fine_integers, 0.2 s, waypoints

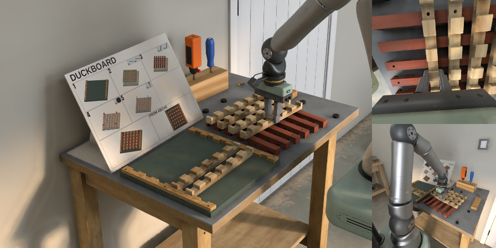R 420 6 39, 0 0 -100, 99 -11 0, 21. Base. Camera -463 1446 897, 58 -67 -46, -77 -64 -4
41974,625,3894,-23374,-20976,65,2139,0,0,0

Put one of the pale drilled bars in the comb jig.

41928,768,5544,-23383,-20982,79,40,1,2,0
